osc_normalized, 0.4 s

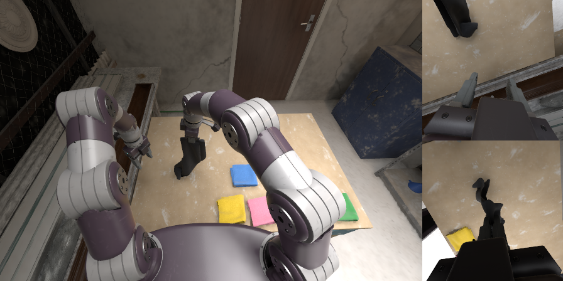R 496 82 1121, 14 13 -98, 99 -8 13, 7. L 449 304 1021, -8 -2 -100, -87 49 6, 60. Base. Head 0 52. Camera 19 2 1720, 62 0 -79, 0 -100 0

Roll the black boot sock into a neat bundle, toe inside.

[0.002, -0.002, 0.208, 0.000, 0.000, 0.000, 0.85, 0.002, 0.000, 0.205, 0.000, 0.000, 0.000, -0.27, 0.000, 0.000, 0.000, 0.000, 0.000]
